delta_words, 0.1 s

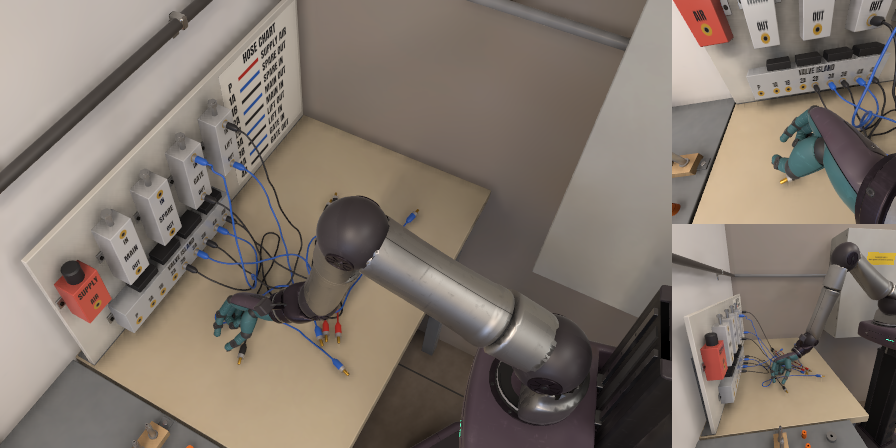R -224 1215 619, -54 72 -43, -63 0 78, 12, tips 15 27 124, 15 66 125, 6 43 74, -10 40 66, -21 39 59. Base. Camera 1280, 0 80 59, 100 0 0

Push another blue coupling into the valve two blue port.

R right 15 down 8 near 1 tipaway 2 ccw 13 tipright 2 open 1t500500500i500500500m500500500r500500499l500500499 B500500500
